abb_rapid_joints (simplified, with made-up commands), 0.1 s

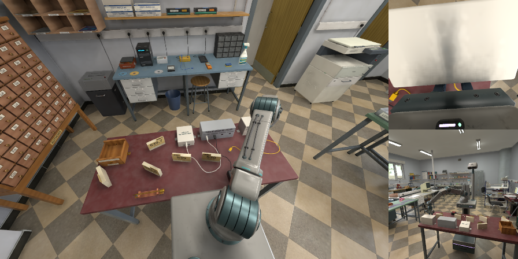R joints 33 66 -15 62 17 54 -49, 565 -424 60, -1 0 -100, 1 -100 0, 30. Torso joints 594. Base. Head -9 49. Camera 1 138 803, 65 -10 -75, -15 -99 0
MoveAbsJ [32.5,66.4,-15.0,62.3,16.7,53.8,-49.1], v10, fine, tool0;
g_MoveTo 29.6;
Set_torso [594.5];
Set_base [0.0,0.0,0.0];
Set_head [-8.5,48.6];

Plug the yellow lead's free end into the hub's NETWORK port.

MoveAbsJ [32.4,63.9,-15.2,63.0,16.2,55.5,-49.1], v100, fine, tool0;
Set_base [-0.1,0.0,0.0];
